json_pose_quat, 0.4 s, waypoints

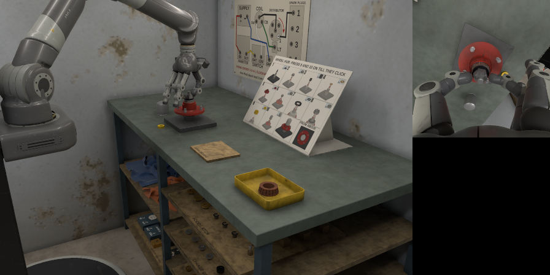R 651 127 119, -1 0 -100, -96 -29 1, 33, tips 0 -30 158, 30 100 174, 0 26 161, -30 98 175. Base. Camera -48 -1168 484, 48 80 -35, 85 -52 -1
{"arm": {"position": [0.651, 0.127, 0.119], "rotation": [0.002, 0.804, -0.595, -0.003], "gripper": 0.033, "thumb": [0.000, -0.030, 0.158], "index": [0.030, 0.100, 0.174], "middle": [0.000, 0.026, 0.161], "ring": [-0.030, 0.098, 0.175]}, "base": [0.000, 0.000, 0.000]}

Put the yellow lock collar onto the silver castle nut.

{"arm": {"position": [0.651, 0.127, 0.121], "gripper": 0.035, "thumb": [0.000, -0.031, 0.158], "index": [0.030, 0.124, 0.158], "middle": [0.000, 0.028, 0.161], "ring": [-0.030, 0.123, 0.158]}}
